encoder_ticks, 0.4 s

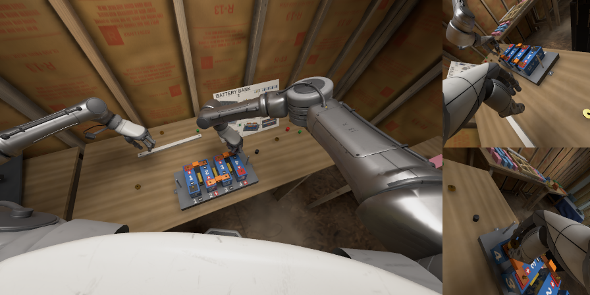R joints 82 13 -96 81 99 -100 -157, 551 -11 146, 0 0 -100, -50 -87 0, 17, tips 16 34 134, 25 68 135, 6 66 135, -11 47 60. L joints 21 78 -32 109 110 -65 -67, 485 401 193, 0 0 -100, -3 100 0, 28, tips 15 -28 135, 26 -73 135, 6 -72 135, -11 -43 71. Torso joints 924. Base. Head 5 55. Camera 128 10 761, 57 5 -82, 9 -100 0
2977,2198,951,2966,3173,915,265,17,16,34,134,25,68,135,6,66,135,-11,47,60,2283,2930,1687,3290,3297,1312,1287,28,15,-28,135,26,-73,135,6,-72,135,-11,-43,71,924,0,0,2048,2109,2675

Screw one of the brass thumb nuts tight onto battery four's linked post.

2975,2199,950,2972,3171,917,270,2,12,43,131,24,62,133,6,62,133,-11,46,61,2283,2930,1687,3290,3297,1312,1287,29,15,-28,134,26,-73,135,6,-72,135,-11,-43,71,924,0,0,2048,2110,2675
